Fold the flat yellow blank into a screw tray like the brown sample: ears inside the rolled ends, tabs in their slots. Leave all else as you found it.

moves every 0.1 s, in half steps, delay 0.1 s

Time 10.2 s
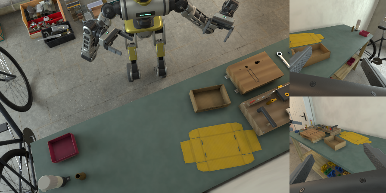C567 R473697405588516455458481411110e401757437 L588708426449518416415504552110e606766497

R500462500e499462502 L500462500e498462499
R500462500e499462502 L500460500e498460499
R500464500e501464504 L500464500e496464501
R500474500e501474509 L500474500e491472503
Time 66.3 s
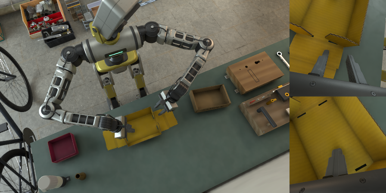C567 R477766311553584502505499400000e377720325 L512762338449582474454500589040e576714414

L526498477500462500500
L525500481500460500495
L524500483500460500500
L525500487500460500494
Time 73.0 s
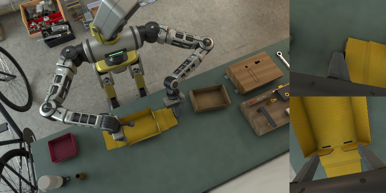C567 R464754307513599505535500406073e387706321 L539765333520582446406500465000e576716416

R522532509501500503486
R517532507
R507526504
R502522501502500501500
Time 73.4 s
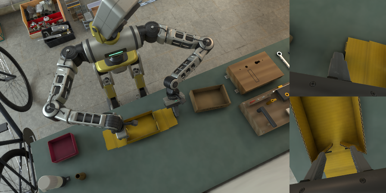C567 R467755308513599504535499406054e390707321 L539765333520582446406500465000e576716416

R500522500
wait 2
L494504494499500504500
L487502489498502508500
L483486488496502513500
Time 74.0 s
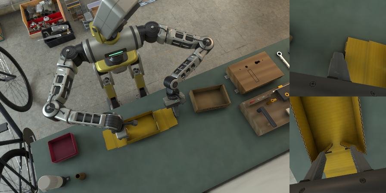C567 R467756308514599504535499406055e390707321 L539765333519582446406499465000e576716416

L480466489494500519500
L474452490489500528500
L468450490487502534510
L465456491486502536508e505486525
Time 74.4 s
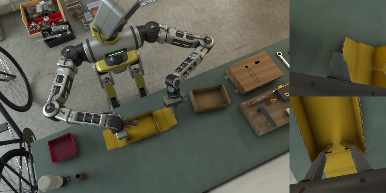C567 R467756308513599504535499406055e390707321 L536759331509581442408485465000e577714419

L463464492488502536508e507486525
Re500500500 L463472492488502538500
L461480490486500537514
L452488487486500536500
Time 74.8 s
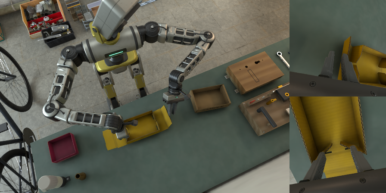C567 R467756308514599504535499406055e390707321 L529751330488575435415459468017e578712424

L442494484489502534509
L437502482491502529500
L435508481493500521506
L436516484498500508500
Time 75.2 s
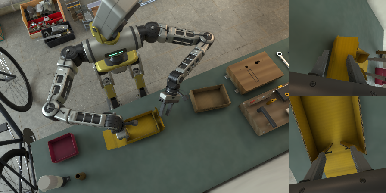C567 R467756308514599504535499406055e390706321 L517749327471563428428436473040e577715423

R500520500502500501505 L442520485502500494506
R500518500 L461516492507500479500
R498516499501500503505 L475508494508500469505
R498512499 L485508495510500463500
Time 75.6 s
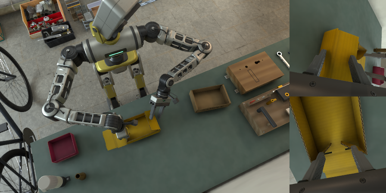C567 R467755308514599504535499406059e389706321 L506752324473564428426438472051e574721412

R498510499 L489514496512498462500e476486431
L492520499510498461500
R498510499 L495526503508498461500
L501532504508498461500
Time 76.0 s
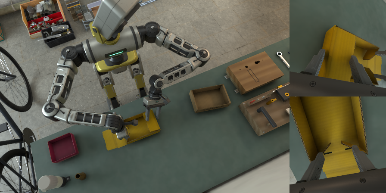C567 R467755308513599504535499406063e390706321 L503754324492574433413462468056e569719399

L505532504509498459489
L510526503511500459500
L510518501510500461480
L512512502512500462500
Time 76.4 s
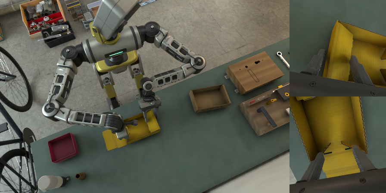C567 R467755308513599504535499406063e390706321 L504760325514577438407490466056e562719388

L514510502514500464476e467480460
L514506502509498478500e482484477
L512502502502498492490
L511502504501500498491
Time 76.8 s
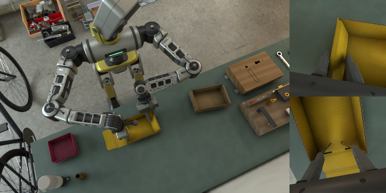C567 R467755308514599504535499406063e390706321 L506762326532576443407514466033e556716380

L510502503501500498490
L508500502
L508500501
L508500501
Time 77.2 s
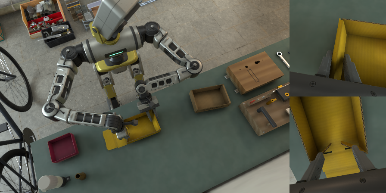C567 R468755308514599504535499406063e390706321 L507762326532576443407514466025e557716381

hold
hold
L504502499501498498491
hold
